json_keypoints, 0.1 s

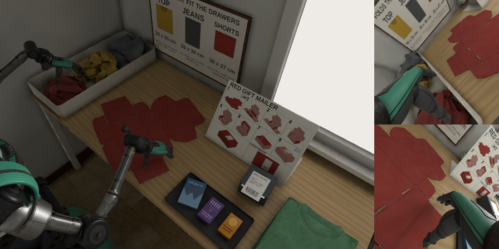R 542 -177 830, -11 -4 -99, 99 -5 -11, 96, tips 15 -12 123, 21 106 124, 4 106 125, -13 107 122, -28 104 102. L 477 384 968, -4 3 -100, -99 16 4, 96, tips 15 12 123, 21 -106 124, 4 -106 125, -13 -107 122, -28 -104 102. Base. Camera 169 -764 1854, 45 47 -76, 73 -68 1
{"right": {"points": [556.0, -172.3, 949.5, 484.8, -173.8, 836.8, 599.9, -180.2, 823.9], "thumb": [15.0, -12.1, 123.0], "index": [21.1, 105.7, 124.2], "middle": [4.0, 106.4, 125.3], "ring": [-12.5, 106.8, 121.6], "little": [-28.2, 104.5, 102.2]}, "left": {"points": [481.3, 380.3, 1088.0, 419.5, 394.0, 970.6, 533.9, 374.9, 965.6], "thumb": [15.0, 12.0, 123.1], "index": [21.1, -105.7, 124.2], "middle": [4.0, -106.2, 125.3], "ring": [-12.6, -106.9, 121.5], "little": [-28.1, -104.4, 102.2]}, "base": [0.0, 0.0, 0.000]}

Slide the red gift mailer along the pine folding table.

{"right": {"points": [556.0, -172.6, 948.5, 485.3, -173.8, 835.5, 600.5, -180.3, 823.0], "thumb": [14.9, -12.0, 123.1], "index": [21.1, 105.6, 124.3], "middle": [3.9, 106.3, 125.3], "ring": [-12.6, 106.7, 121.6], "little": [-28.2, 104.3, 102.2]}, "left": {"points": [519.8, 349.6, 1059.6, 459.0, 367.0, 942.3, 571.9, 341.0, 937.2]}}
